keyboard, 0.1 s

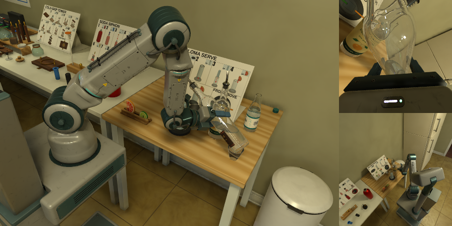R 237 600 830, 92 23 32, 35 -87 -35, 68. Base. Camera 774, 3 57 82, 100 -4 0

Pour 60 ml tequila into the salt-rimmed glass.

> a9 r15 w12 i1 e1 j1 x17
